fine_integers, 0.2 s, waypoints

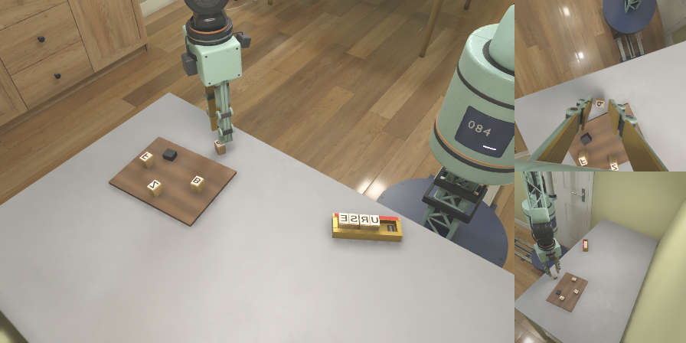R 602 -490 75, 0 0 -100, 45 89 0, 41. Base. Camera 1120 47 730, -52 -43 -74, -62 78 -2
60239,-48978,7544,7246,30550,54,4090,0,0,0

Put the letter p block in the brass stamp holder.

60330,-48913,6594,6985,30635,-77,4089,6,8,0
